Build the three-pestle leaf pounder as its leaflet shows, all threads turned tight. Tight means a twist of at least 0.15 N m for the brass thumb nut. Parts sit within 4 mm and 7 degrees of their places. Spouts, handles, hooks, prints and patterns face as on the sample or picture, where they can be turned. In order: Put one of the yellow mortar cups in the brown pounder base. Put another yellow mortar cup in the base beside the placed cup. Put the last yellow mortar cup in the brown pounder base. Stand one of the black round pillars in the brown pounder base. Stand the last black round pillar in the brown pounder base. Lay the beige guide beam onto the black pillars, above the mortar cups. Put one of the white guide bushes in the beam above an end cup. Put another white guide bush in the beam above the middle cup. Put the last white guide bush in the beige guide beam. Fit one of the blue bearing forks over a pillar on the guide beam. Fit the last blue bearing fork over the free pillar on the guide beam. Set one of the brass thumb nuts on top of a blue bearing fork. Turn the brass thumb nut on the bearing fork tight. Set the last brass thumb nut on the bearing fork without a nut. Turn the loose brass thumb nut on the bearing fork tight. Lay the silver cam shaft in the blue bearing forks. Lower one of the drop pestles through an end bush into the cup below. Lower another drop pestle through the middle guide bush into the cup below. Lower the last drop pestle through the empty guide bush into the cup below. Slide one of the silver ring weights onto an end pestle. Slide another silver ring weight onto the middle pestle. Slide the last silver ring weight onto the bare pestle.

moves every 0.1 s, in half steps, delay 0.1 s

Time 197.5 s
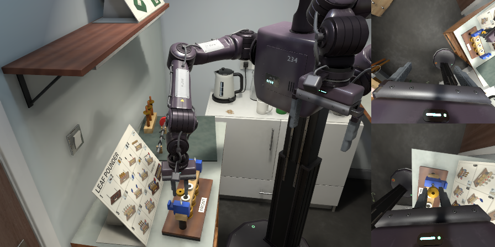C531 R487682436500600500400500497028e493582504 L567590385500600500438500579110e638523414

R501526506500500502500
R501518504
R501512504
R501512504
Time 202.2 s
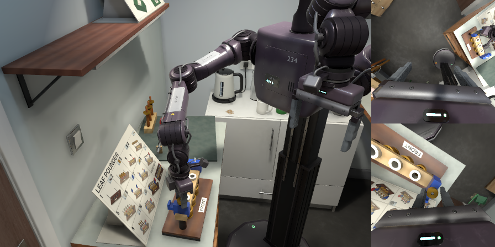C531 R488692436500600500540500408036e494603507 L567590385500600500438500579110e638523415

hold
hold
hold
R501498504500486500500
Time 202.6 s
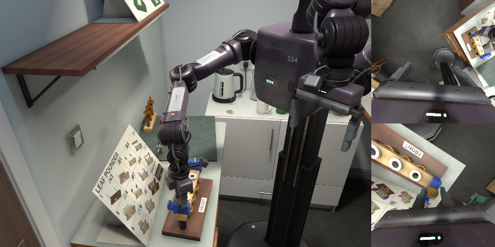C531 R488692436500600500540500408036e494603507 L567590385500600500438500579110e638523415

R501498504500466500500
R501498504500436500500
R501498504500406500500
R500498502500394500500
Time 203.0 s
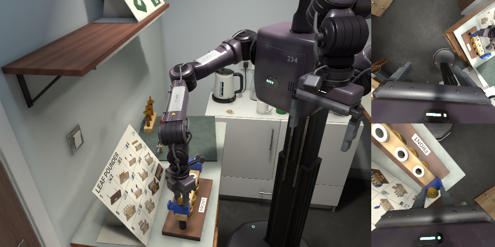C531 R488692436500600500570500429036e493602507 L567590385500600500438500579110e638523415

R500498502500392500500
R501498504500392500500e502474486
R501498504498392500500
R501498504498392500500
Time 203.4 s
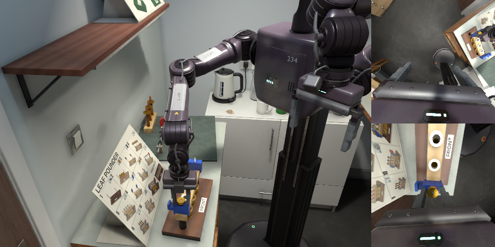C531 R488691436500600500600500503036e493597506 L567590385500600500438500579110e638523415

R501498504500390500500
R501498504500390500500
R500498502500392500500e509474481
R499500504500392500500
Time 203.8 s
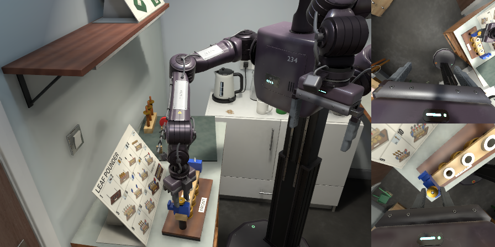C531 R488692436501600500565500576036e493592504 L567590385500600500438500579110e638523415

R501498504500392500500
R501498504500392500500
R499498504500392500500e513470480
R499498504500392500500e511474481
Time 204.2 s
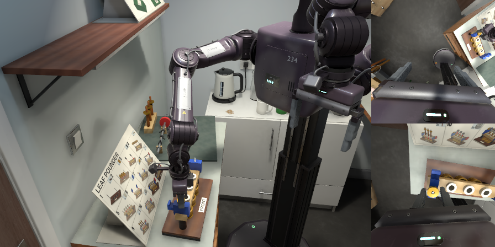C531 R487692436500600501488499599036e494586502 L567590385500600500438500579110e638523414

R499498504498392500500e507490493
R501498504498390500500e503504496
R501498504500390500500e501506496
R499500504500392500500e501504494
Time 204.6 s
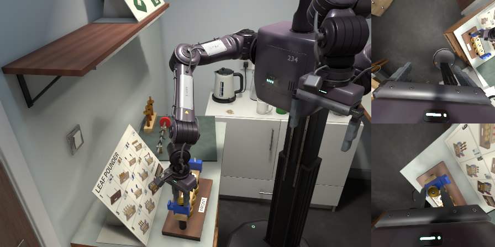C531 R487691436500600500418499558036e495582500 L567590385500600500438500578110e638522414

R499500504500392500500e503502494
R502498502500392500500e501508496
R502498502500392500500e501506496
R501498504500390500500e501500496
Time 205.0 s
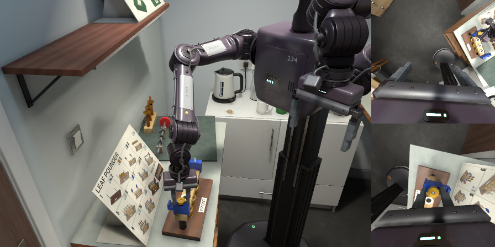C531 R487692436499600500402499479036e495583500 L567590385500600500438500579110e638523414

R499498504500396500500e503504496
R499498504500424498500
R501500504500454498500
R501498504500478500500
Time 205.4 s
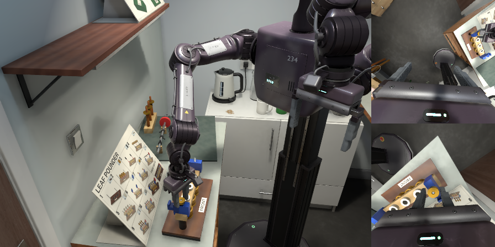C531 R487691436500600500436500423036e495582500 L567590385500600500438500578110e638523414

hold
R500498502
hold
hold
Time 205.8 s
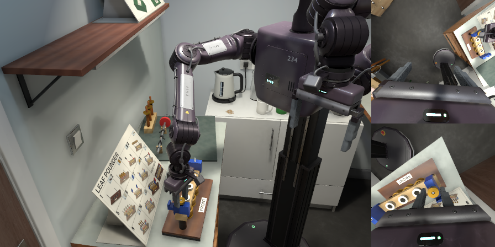C531 R487692436500600500440500420036e496581500 L567590385500600500438500579110e638523414

R501498504498500500488
hold
hold
hold
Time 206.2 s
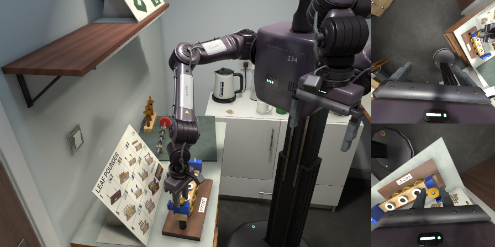C531 R487691436500600500440500420034e495581500 L567590385500600500438500579110e638523414

hold
hold
R501498504500500500497
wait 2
R501498504500514500500
R501498504500534500500
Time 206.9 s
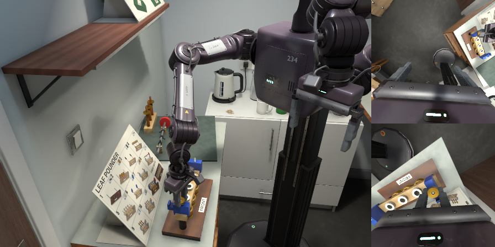C531 R487691436500600500439499421027e495581500 L567590385500600500438500579110e638523414

R501500504500566500500
R501500504500594500500
R501500504500606500500
R501500504500608500500
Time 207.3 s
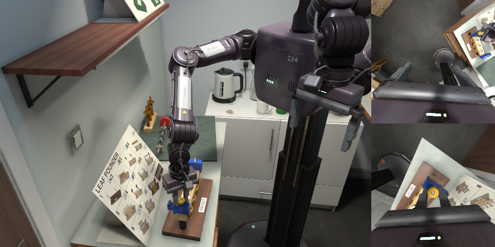C531 R487692436499600500406499465027e494585502 L567590385500600500438500579110e638523414

R501500504500608500500
R501500504502608500500
R501500504500608500500
R501500504500608500500
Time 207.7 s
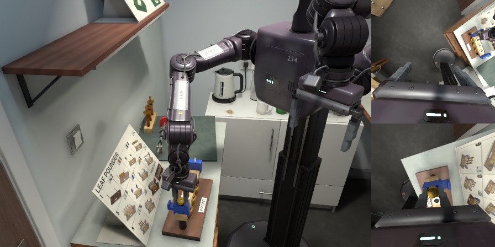C531 R487692436499600500411499545027e493592504 L567590385500600500438500579110e638523414

R501500504500610500500
R501500504500610500500e505510497
R501500504500608500500e505494493
R501500504500608500500e505500497
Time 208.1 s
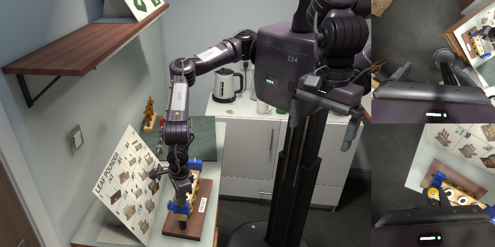C531 R487692436500600500474500596027e493596505 L567590385500600500438500579110e638523414

R501500504500608500500e505504497
R501500504500608500500e503502494
R501500504500608500500e503506492
R501500504500608500500
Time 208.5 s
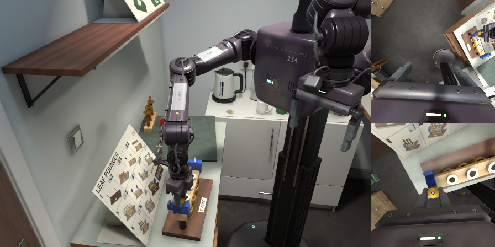C531 R487692436500600500553500585027e493596505 L567590385500600500438500579110e638523414

R501500504500610500500
R501500504500610500500
R501500504500610500500
R501500504500608500500e505506497
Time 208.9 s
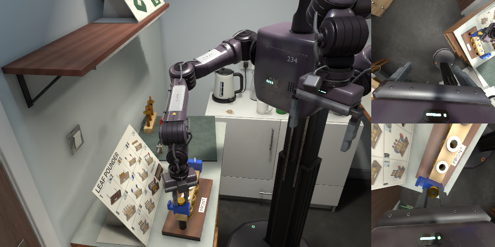C531 R487692436500600500598500518027e493600507 L567590385500600500438500579110e638523415

R501500504500608500500
R501500504500608500500e505504495
R501500504500610500500e505504495
R501500504500604500500
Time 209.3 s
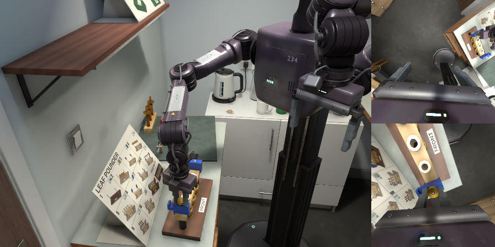C531 R487692436500600500580500440027e493602507 L567590385500600500438500578110e638523414

R501500504500576500500
R501500504500546500500
R501500504500522500500
hold
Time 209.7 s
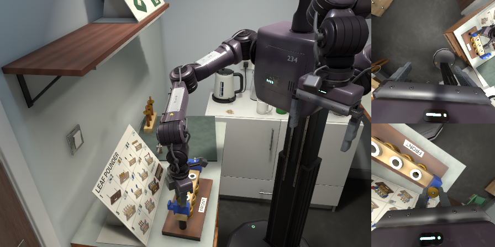C531 R487692436500600499541499409027e494604508 L567590385500600500438500579110e638523414

hold
R501500504500500500510
hold
hold
hold
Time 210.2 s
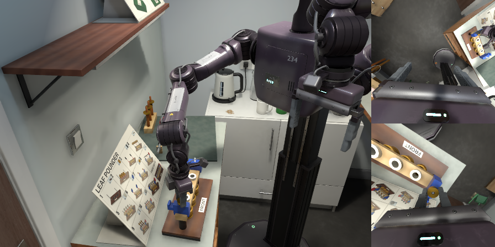C531 R487692436500600500539500408035e494604508 L567590385500600500438500579110e638523414

hold
hold
R499496504500486500500
R499498504500466500500
R502498502500434500500e501482490
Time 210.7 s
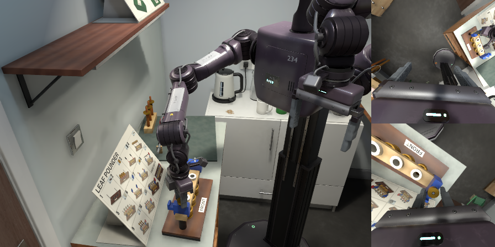C531 R487692436500600500547500412037e494604508 L567590385500600500438500579110e638523414

R502498502500406500500
R501496504500394500500
R501498504500392500500
R501498504500392500500e502476488
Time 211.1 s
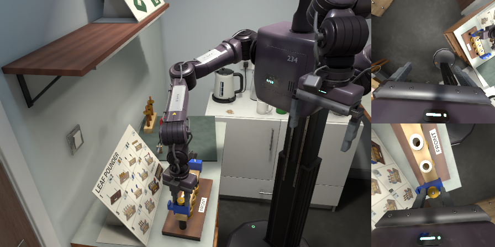C531 R487692436500600500593500463037e493600506 L567590385500600500438500579110e638523414

R502498502498392500500
R501498504500390498500
R501498504500392500500
R502498502498392500500e504472482
